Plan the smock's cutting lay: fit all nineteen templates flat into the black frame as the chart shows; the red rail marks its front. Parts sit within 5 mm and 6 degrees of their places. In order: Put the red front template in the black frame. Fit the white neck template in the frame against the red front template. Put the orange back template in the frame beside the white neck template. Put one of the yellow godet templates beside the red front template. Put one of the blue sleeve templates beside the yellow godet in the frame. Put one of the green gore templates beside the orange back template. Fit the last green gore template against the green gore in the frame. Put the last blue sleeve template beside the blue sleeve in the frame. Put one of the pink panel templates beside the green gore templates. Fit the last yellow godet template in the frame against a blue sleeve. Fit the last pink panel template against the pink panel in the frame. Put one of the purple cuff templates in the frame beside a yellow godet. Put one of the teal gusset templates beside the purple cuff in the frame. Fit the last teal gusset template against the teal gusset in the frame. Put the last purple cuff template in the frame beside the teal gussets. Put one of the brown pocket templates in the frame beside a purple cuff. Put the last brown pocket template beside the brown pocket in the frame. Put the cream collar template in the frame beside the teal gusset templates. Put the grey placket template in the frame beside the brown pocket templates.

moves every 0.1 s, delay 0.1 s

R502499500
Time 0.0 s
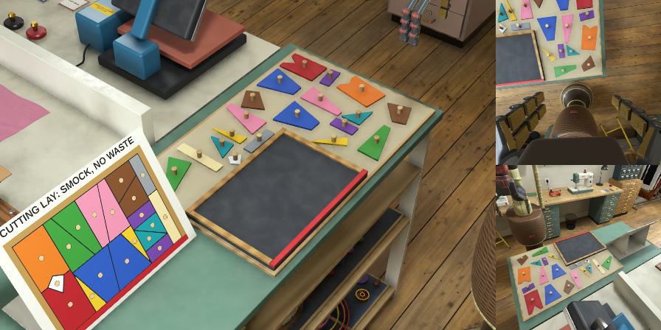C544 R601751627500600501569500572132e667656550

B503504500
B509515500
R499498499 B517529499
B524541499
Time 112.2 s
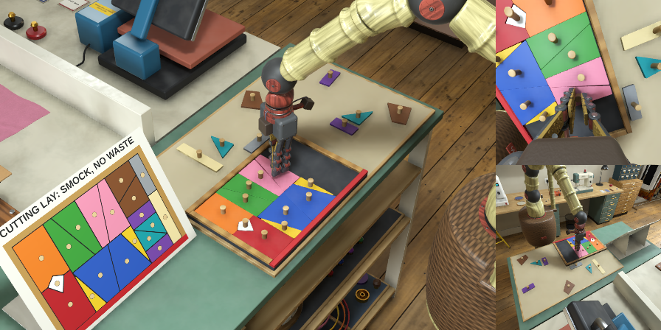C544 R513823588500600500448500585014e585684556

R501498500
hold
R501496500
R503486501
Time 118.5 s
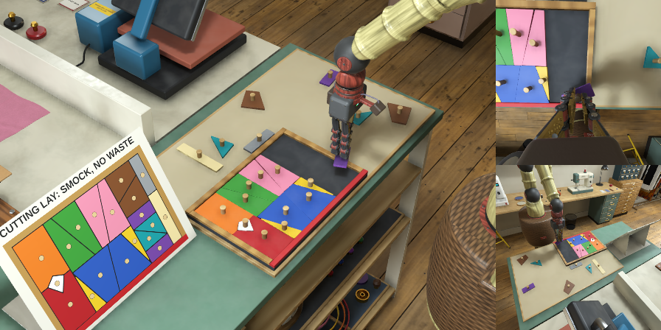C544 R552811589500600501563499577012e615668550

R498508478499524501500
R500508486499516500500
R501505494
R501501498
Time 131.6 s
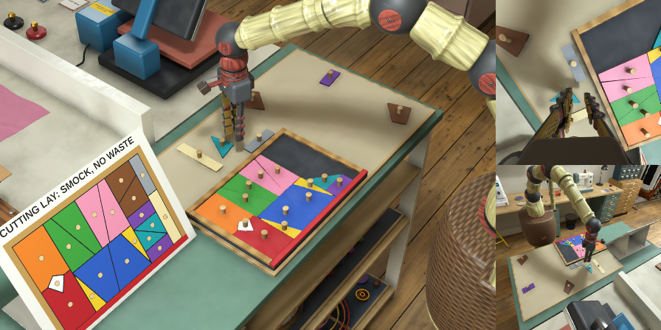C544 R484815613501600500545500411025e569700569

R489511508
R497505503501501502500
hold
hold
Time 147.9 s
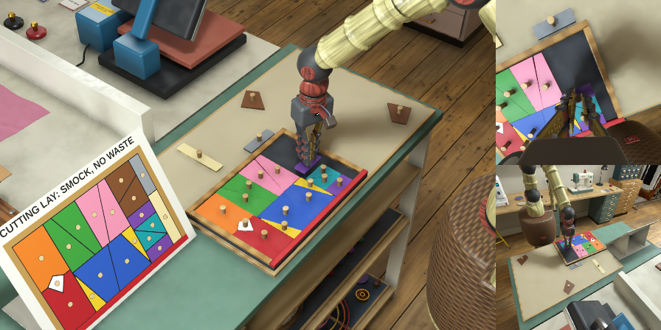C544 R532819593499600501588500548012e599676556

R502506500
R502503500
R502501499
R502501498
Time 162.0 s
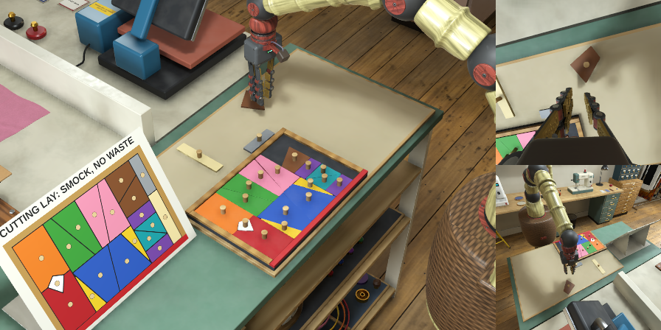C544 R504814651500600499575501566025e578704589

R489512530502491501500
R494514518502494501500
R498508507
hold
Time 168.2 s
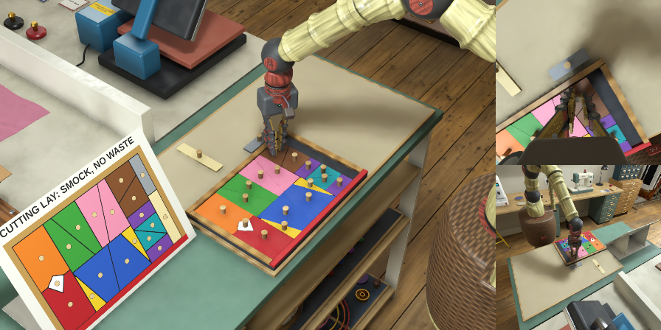C544 R512823607499600500594501534013e584688566

hold
hold
hold
hold
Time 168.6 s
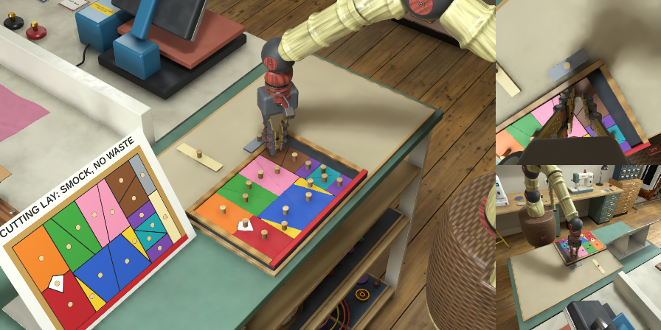C544 R513823608500600500594500534020e584688566

R501497500
R498486499
R492475499500499500500
R475474498500496500500
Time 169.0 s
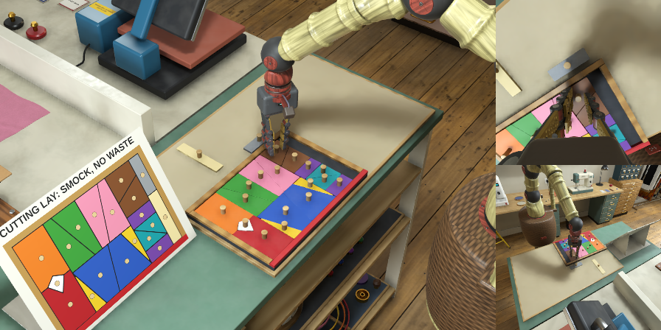C544 R512821608500600500594500534025e584688566

R458483498500493500500
R446492498500491500500
R443497498500489500500
R444499497500488501500
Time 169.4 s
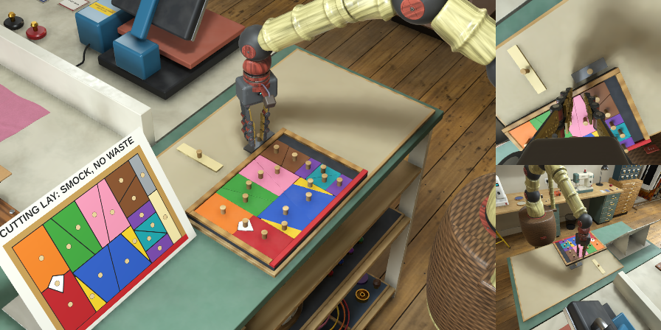C544 R497814607500600500591500542025e577692566

R446499497500488501500
R449501498500489501500
R454506498500489502500
R467512499500491502500
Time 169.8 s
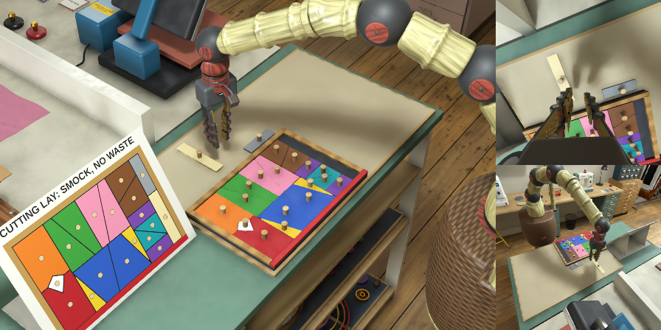C544 R473814607501600500583499556025e562706567

R481514499500494501500
R493509500500497501500
hold
R502498500
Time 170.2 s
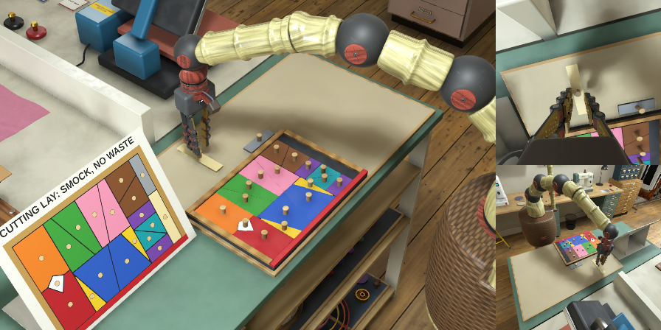C544 R463820607501600500577500564025e555717568

hold
hold
hold
hold
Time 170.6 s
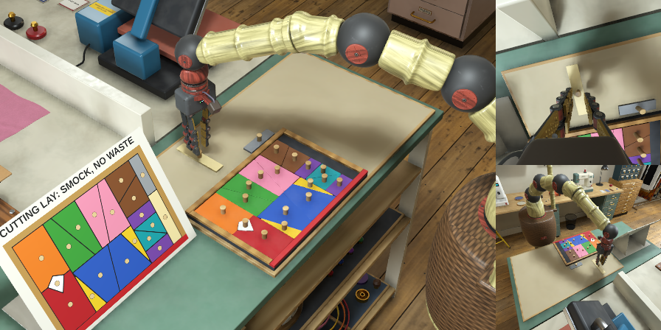C544 R463820607500600500577500564025e555717568

R502498500
hold
hold
R502505500
R502512500
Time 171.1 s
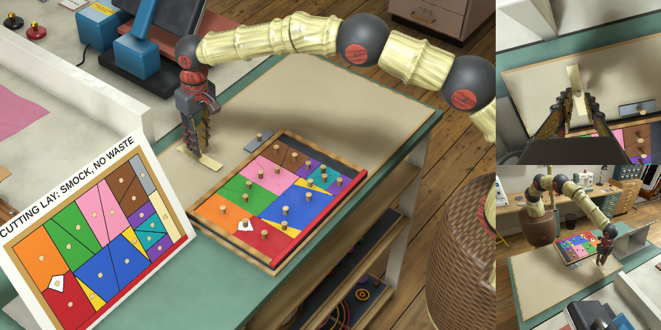C544 R463820607500600500577500564025e555717568

R502514500501500501500
R501509500
R502503500
R502500500
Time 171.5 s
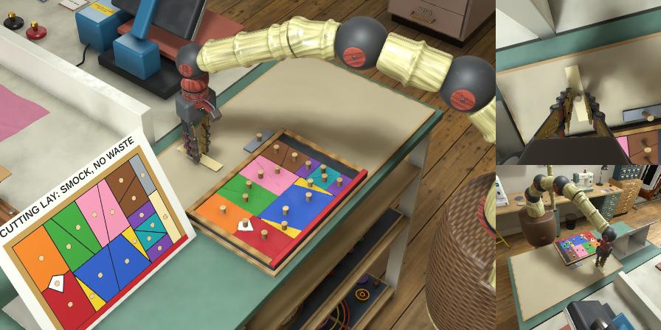C544 R463825607499600501577500564025e555719568

hold
R502498500500500500475
hold
hold
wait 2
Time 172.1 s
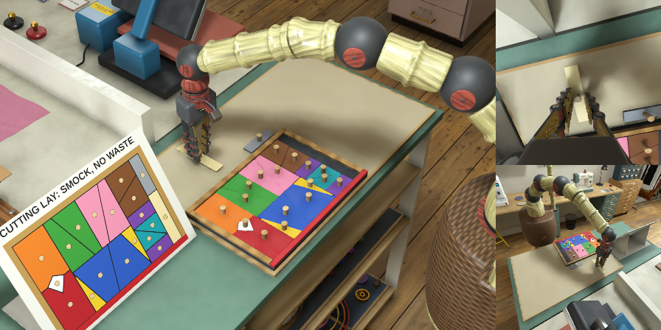C544 R463826607499600501577500564024e555719568

hold
hold
hold
hold
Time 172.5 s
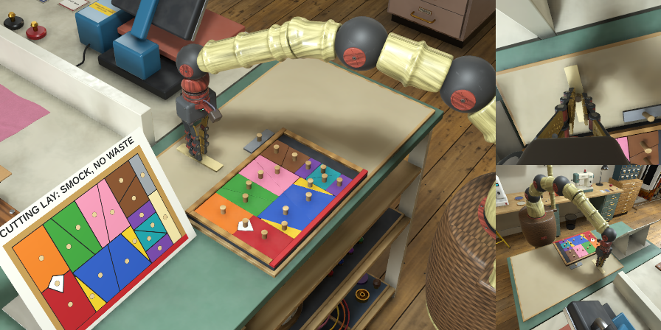C544 R463826607499600501577500564012e555719568

hold
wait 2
R502497499
hold
hold
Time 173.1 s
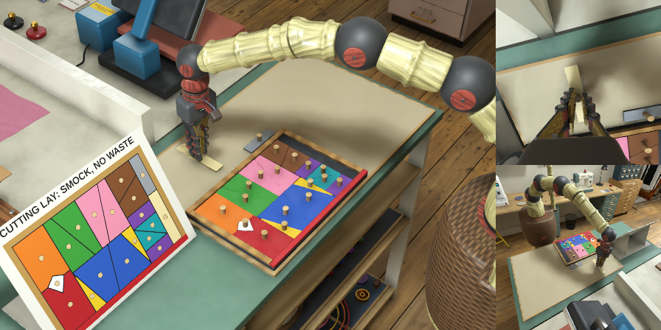C544 R463826607499600501577500564012e555719568

hold
hold
R502485500
R504472500
R514462499
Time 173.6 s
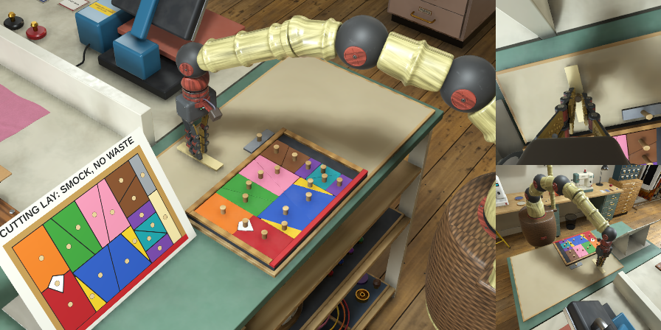C544 R463823607499600501577500564012e555718568

R529465497
R543474496
R551486495
R555496495
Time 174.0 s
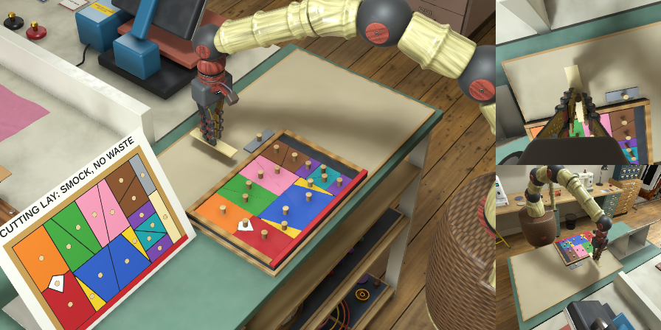C544 R475811605498600501577501564012e564703566

R555498495
R555498495
R555498495
R555498495
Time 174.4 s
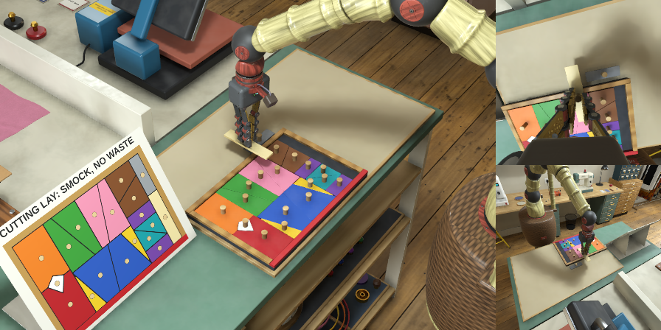C544 R497811603498600501577501564012e578689563

R555498494
R555498495
R556498495
R556498495
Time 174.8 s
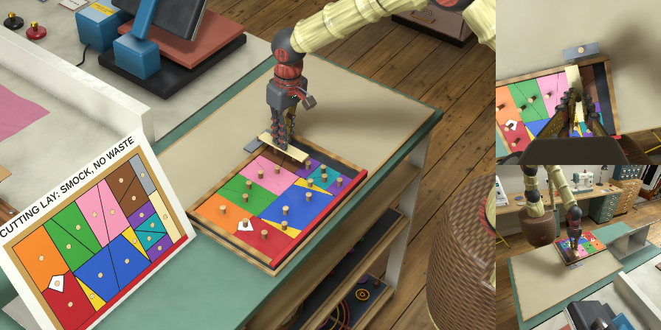C544 R520811600498600501577501564012e592679559

R555498495
R551501495
R545504495
R534508497500499499500
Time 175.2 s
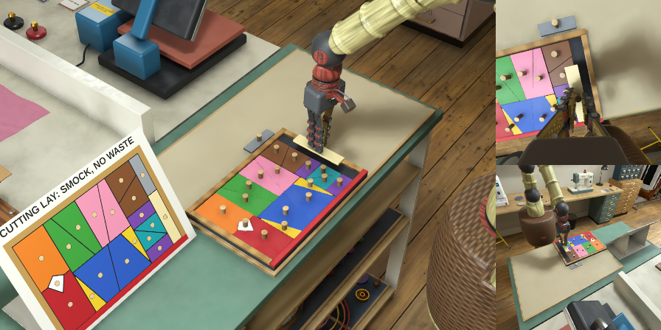C544 R541811597498600501577501564012e606672555

R522510499
R511507499
hold
hold
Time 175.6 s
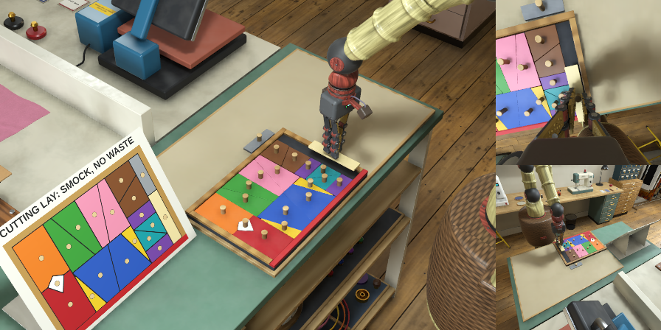C544 R549815596499600501576500565012e610671555

hold
R502506500
R502513500499501500500
R502516500
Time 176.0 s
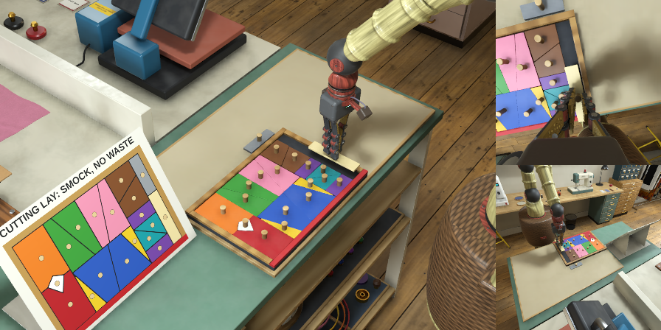C544 R549817596499600501576500565012e610672555

R501512500
R501507500
R502503499
R502500499
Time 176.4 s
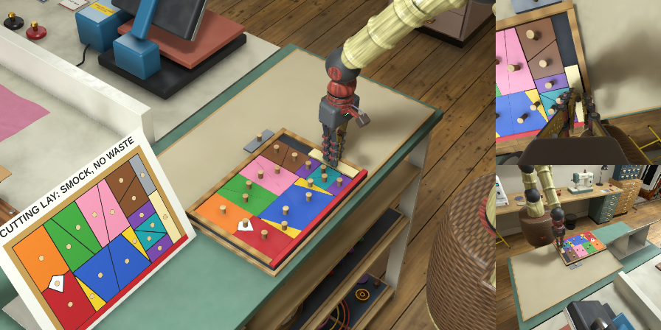C544 R549822596499600500577501564012e606674557

R503500499
R503501499
hold
R503501499
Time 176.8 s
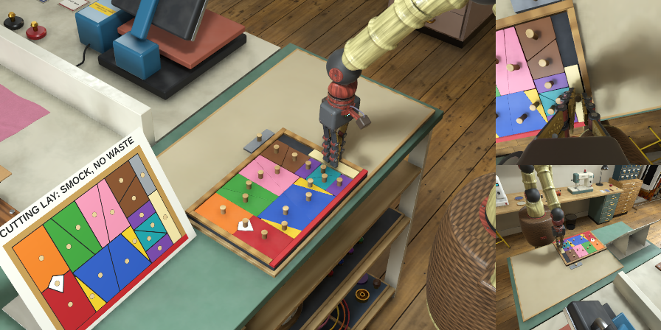C544 R549823596499600500577501564012e606674557

hold
hold
hold
R503499499500500499513
hold
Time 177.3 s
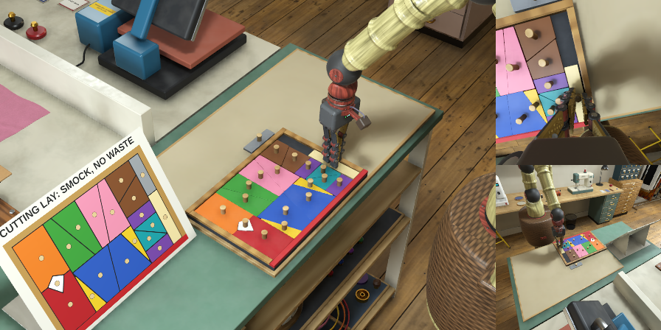C544 R549823596499600500577501564012e606674557

hold
hold
hold
R501499500
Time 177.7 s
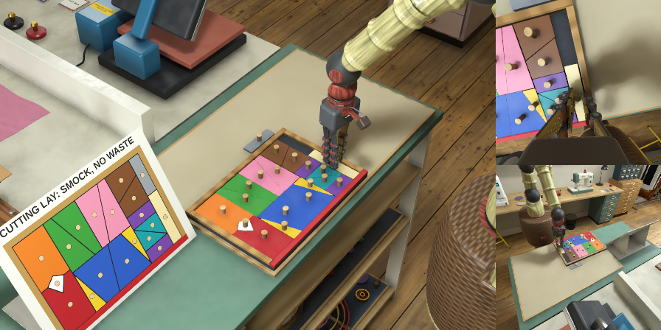C544 R549823595500600500577500564019e606675557

hold
hold
R500492500
R500480501
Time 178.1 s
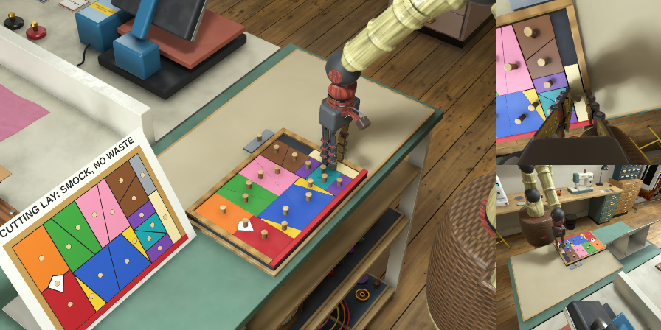C544 R549823595500600500577500564025e606675557

R490474506
R476477514
R463487521
R456494525
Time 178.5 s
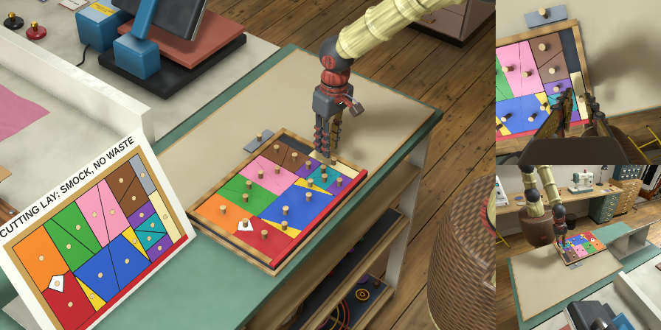C544 R543814599499600501577500564025e606673557

R455498525
R456498525
R456498525
R456498525
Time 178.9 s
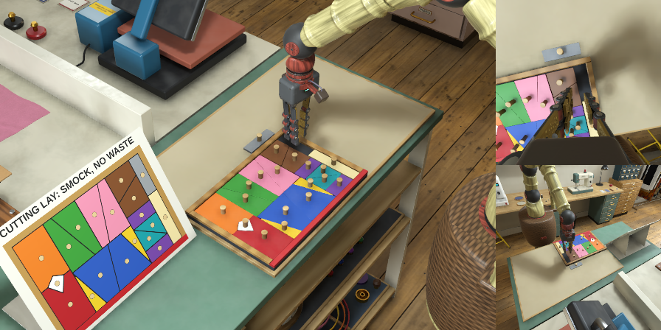C544 R524814610501600500577500564025e595680564

R457501524
R461506522
R470511517
R481513511
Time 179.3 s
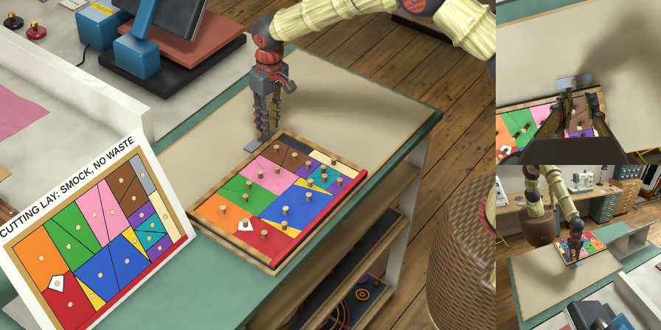C544 R506816620501600500577500564025e582690571

R491510506
R498504502
hold
hold
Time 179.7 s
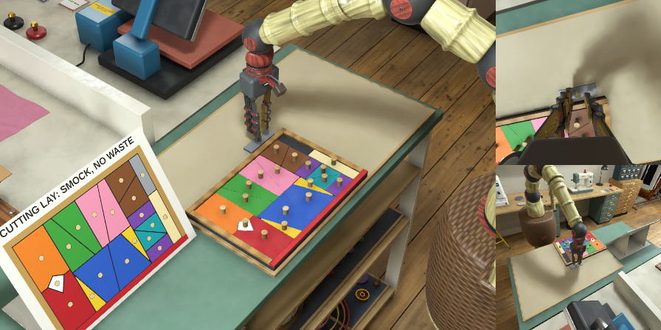C544 R502820623500600500577500564025e578696574

hold
hold
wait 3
R501505500
R501512499
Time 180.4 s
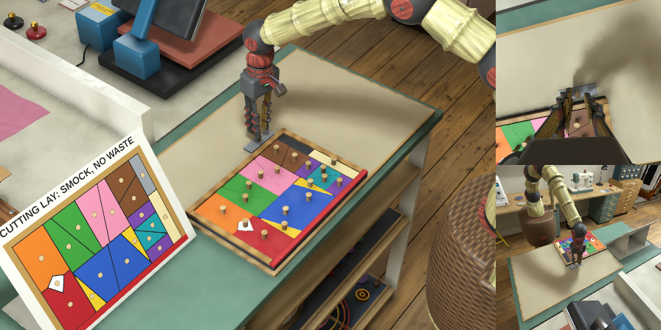C544 R502820623500600500577500564025e578696574

R501515499499499500500
R501510500
R502504500
hold
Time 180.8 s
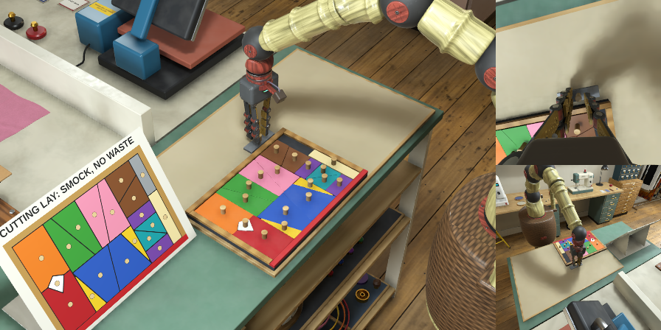C544 R502825623500600500576500565025e576698575

hold
R501498500500500500475
hold
hold
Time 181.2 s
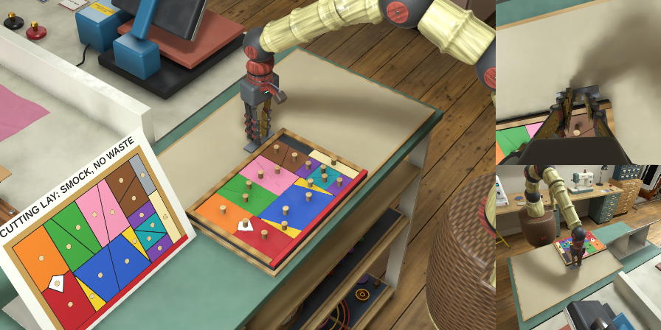C544 R502825622500600500576500565025e576699575

hold
hold
R502498500
hold
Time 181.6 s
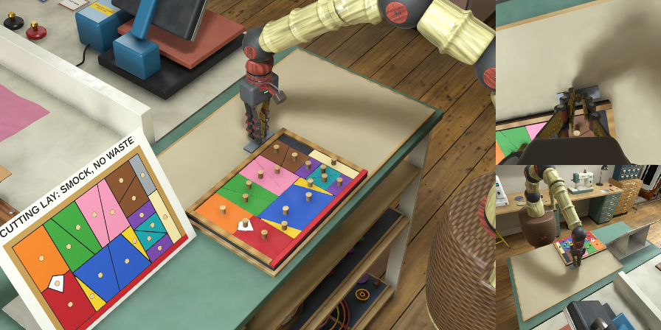C544 R502826623500600500576500565013e576699575

hold
hold
hold
R502485500
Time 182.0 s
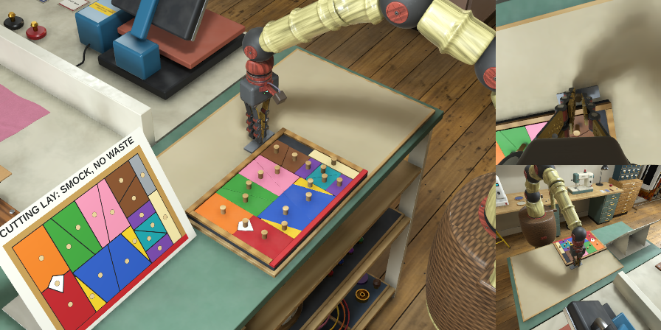C544 R502826623500600500576500565012e576699575

R502473500
R504465499500498501500
R509469497500495500500
R514477497500487500500
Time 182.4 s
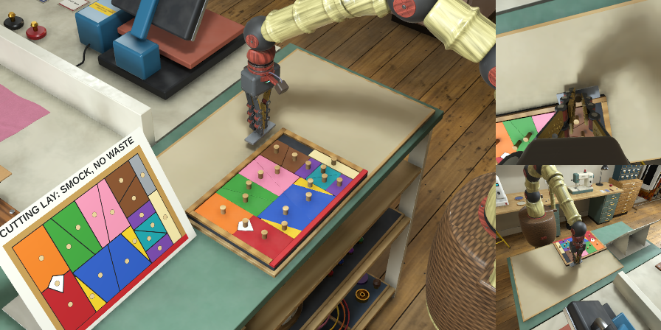C544 R503816622499600500575501566012e579694573

R519487495500478499500
R522493494500470499500
R523495493500466500500
R523497493499465500500
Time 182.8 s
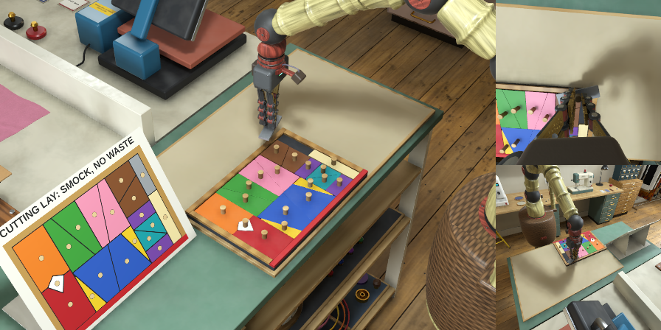C544 R510811620500600500549500587012e584688571

R523498493499464499500
R521499494500464499500
R520501494500464500500
R518502495500464500500
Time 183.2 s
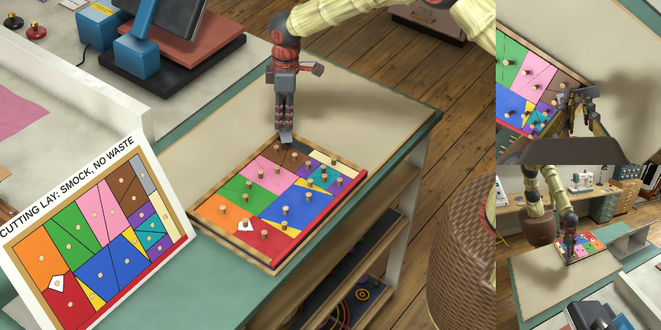C544 R519811617500600500500500600012e590684568

R515502496500465500500
R512503497500466499500
R510504497500468499500
R508505498500476500500
